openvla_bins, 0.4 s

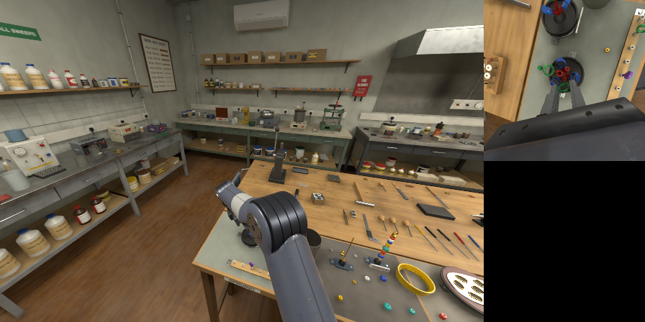R 20 291 747, 37 77 52, 21 47 -86, 23. Base. Camera 709, 0 -89 -46

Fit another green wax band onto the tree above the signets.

130 131 130 128 128 128 45 128 128 128
